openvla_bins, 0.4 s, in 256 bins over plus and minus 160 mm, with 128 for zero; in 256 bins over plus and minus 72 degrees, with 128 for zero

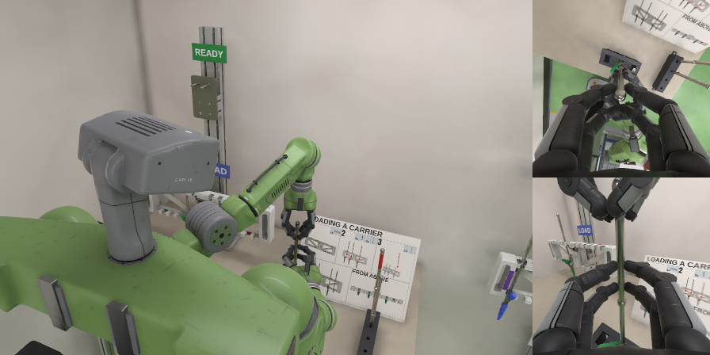R 92 233 1153, -15 -46 88, 99 -5 14, 6, tips 18 -11 146, 18 11 146, -18 11 147, -18 -11 147. L 93 160 1101, -2 89 46, 100 5 -6, 9, tips 19 11 146, 18 -14 146, -18 -8 146, -18 6 146. Base. Camera 1056, 2 -89 -46

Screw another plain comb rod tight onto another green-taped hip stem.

128 128 128 128 128 128 0 128 128 128 128 128 128 128 128 128 128 128 128 128 128 128 128 128 128 44 128 134 128 128 122 128 128 120 128 128 137 128 128 128 128
